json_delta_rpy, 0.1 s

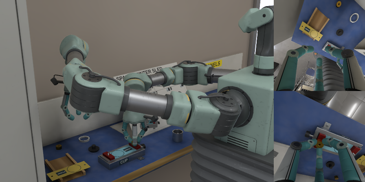R 453 155 57, -1 0 -100, 23 97 0, 17, tips 0 -16 146, 15 8 146, -15 9 146. L 513 372 220, 0 0 -100, 82 -57 0, 37, tips 0 26 146, 23 -13 146, -23 -13 147. Base. Camera -401 982 672, 67 -67 -32, -70 -71 -1

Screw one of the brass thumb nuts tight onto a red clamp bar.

{"right": {"grip": 0.02, "thumb": {"thumb_x": 0.0, "thumb_y": -10.4, "thumb_z": 6.5}, "index": {"index_x": 12.7, "index_y": 6.3, "index_z": 9.0}, "middle": {"middle_x": -11.0, "middle_y": 7.0, "middle_z": 7.7}}}
